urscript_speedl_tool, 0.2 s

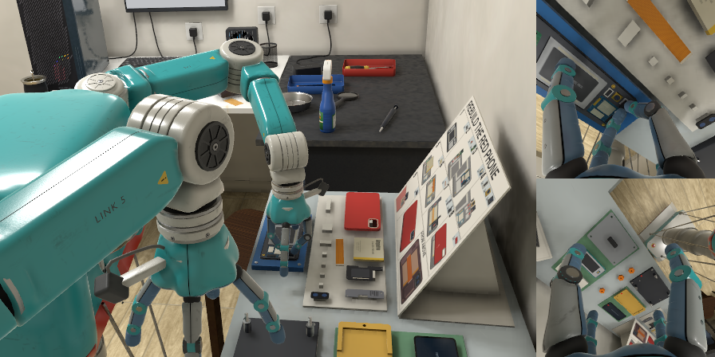R -83 402 456, 0 100 0, 2 0 100, 126, tips 0 -73 123, 72 0 123, 0 72 123, -72 0 123. L 12 655 985, 0 100 0, 99 0 -17, 2, tips 0 7 122, 83 0 118, 0 -8 122, -83 0 118. Base. Camera 687, -2 45 89, 100 5 0

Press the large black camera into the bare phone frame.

speedl(in_tool([0.000, 0.000, 0.000, 0.00, 0.00, 0.00]), a=5) # right
rq_move(0) # right
set_thumb([0.000, 0.000, 0.000]) # right
set_index([0.000, 0.000, 0.000]) # right
set_middle([0.000, 0.000, 0.000]) # right
set_ring([0.000, 0.000, 0.000]) # right
speedl(in_tool([0.000, 0.001, 0.023, 0.00, 0.00, 0.00]), a=5) # left
rq_move(255) # left
set_thumb([0.000, 0.000, 0.000]) # left
set_index([0.000, 0.000, 0.000]) # left
set_middle([0.000, 0.000, 0.000]) # left
set_ring([0.000, 0.000, 0.000]) # left
set_base([0.000, 0.000, 0.00])
